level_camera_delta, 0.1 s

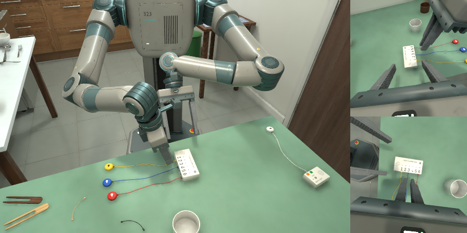R -24 585 506, 25 97 7, 26 0 -97, 13. L 24 568 607, 16 76 -63, -97 0 -25, 92. Camera 1424, 0 63 78, 100 0 0

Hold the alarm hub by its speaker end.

R500500500500500500500 L500507499501499500500
